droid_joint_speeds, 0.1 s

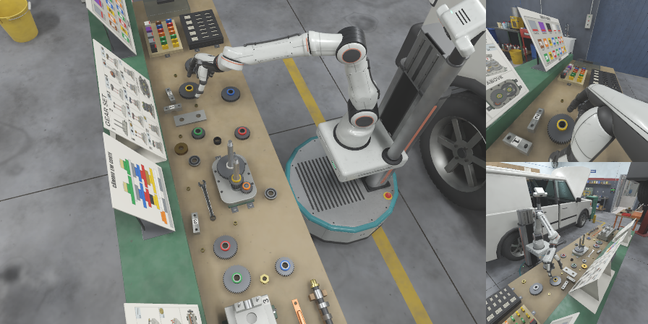R joints 21 16 92 -51 46 87, 710 -316 895, 47 2 -88, 5 -100 0, 70, tips 21 4 177, 21 129 178, 9 61 105, -14 57 94, -30 55 85. Torso joints 286. Base. Camera 824 801 2060, -15 -50 -85, -96 28 1

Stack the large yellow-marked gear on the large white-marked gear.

[0.11, 0.27, -0.09, -0.01, -0.24, 0.12, 0.56, 0.000, 0.000, 0.000, 0.000, 0.000, 0.000, 0.000, 0.000, 0.000, 0.000, 0.000, 0.000, 0.000, 0.000, 0.000, 0.001, 0.000, 0.000, 0.00]
